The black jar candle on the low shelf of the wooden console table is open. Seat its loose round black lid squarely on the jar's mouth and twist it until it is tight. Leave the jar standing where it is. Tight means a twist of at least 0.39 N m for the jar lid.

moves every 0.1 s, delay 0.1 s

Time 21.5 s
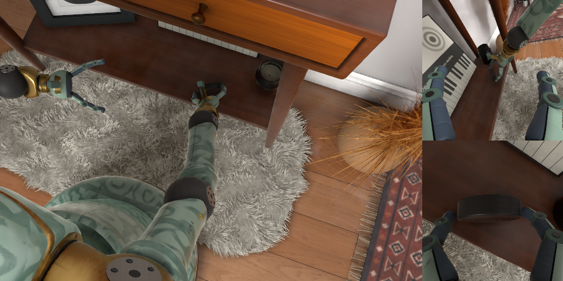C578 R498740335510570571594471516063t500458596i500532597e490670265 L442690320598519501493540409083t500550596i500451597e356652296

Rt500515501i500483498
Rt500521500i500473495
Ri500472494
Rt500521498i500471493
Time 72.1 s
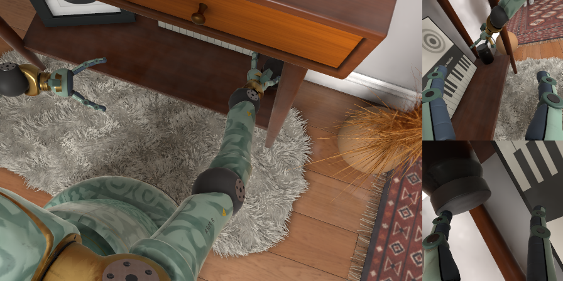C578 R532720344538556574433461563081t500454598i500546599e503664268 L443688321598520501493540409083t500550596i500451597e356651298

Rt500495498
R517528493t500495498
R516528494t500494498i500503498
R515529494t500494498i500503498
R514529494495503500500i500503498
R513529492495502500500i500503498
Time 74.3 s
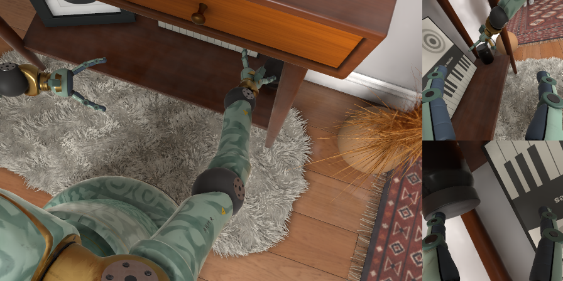C578 R528720345533557575428464559083t500448595i500550597e503664268 L443688321598520501493540409083t500550596i500451597e356651298

R510529497t500510504
R510529497498502503500
R509529497497500503500t500511504
R509529496497499503500t500512504
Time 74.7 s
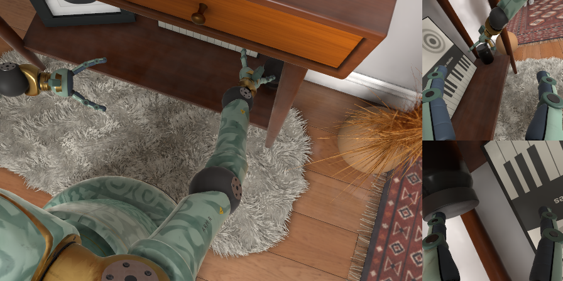C578 R527720345534557575428465560083t500447595i500550597e502664269 L443688321598520501493540409083t500550596i500451597e356651298

R509529497498499504500t500513504
R510529498498499504500
R510529498498499504500
R523530489493506498500t500514504
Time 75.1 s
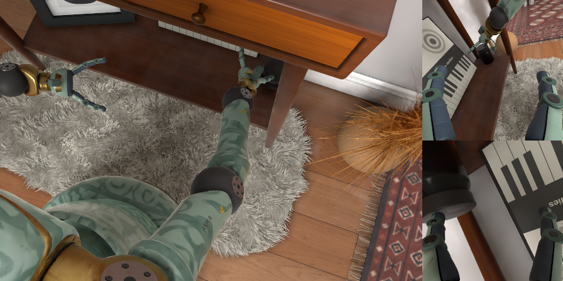C578 R526720345531558575425466557083t500447595i500550597e503663269 L443688321598520501493540409083t500550596i500451597e356651298

Rt500513504
hold
R515527496t500502501
Rt500500501
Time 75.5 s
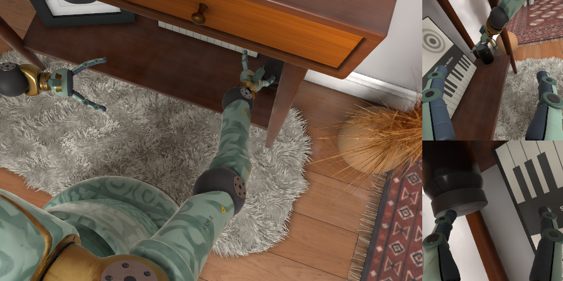C578 R529721343537560571426472561080t500458598i500550597e503663268 L443688321598520501493540409083t500550596i500451597e356651298

Rt500497500
R524529488493505498500i500498500 L502503503
Rt500494499
R519528491t500488497 L501503502
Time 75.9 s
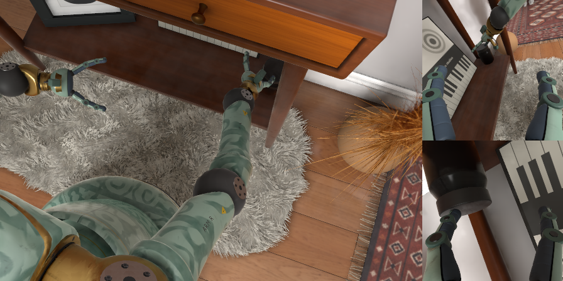C578 R529722343538560570427473562076t500462599i500549597e504663268 L443688321598520501493540409083t500550596i500451597e357651298

Rt500486496
R518528491496504501500t500483495
Rt500483495
R518528490495503501500t500484495
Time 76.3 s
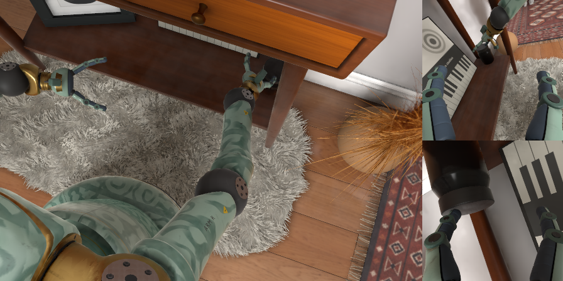C578 R530722342539560569426475563075t500462599i500547597e504664268 L443688321598520501493540409083t500550596i500451597e356651298

R517528491495502501500t500486495
R516528492496501501500t500489495
R516528493496501502500
R516527493496500502500
